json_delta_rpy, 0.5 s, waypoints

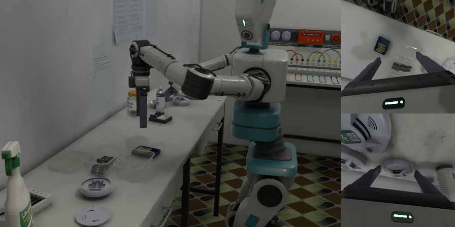R 601 -439 29, 70 9 -71, -12 99 0, 122. L 446 330 187, 0 0 -100, -40 91 0, 128. Base. Camera 1 1657 648, 23 -92 -30, -97 -25 2

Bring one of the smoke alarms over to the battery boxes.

{"right": {"position": {"x": 5.1, "y": 0.4, "z": -4.2}, "rotation": {"roll": 0.1, "pitch": -0.1, "yaw": 0.0}, "grip": 0.65}, "left": {"position": {"x": -0.1, "y": 0.0, "z": 0.0}}, "base": {"forward": 0.0, "left": 0.1, "turn_left": 0.0}}
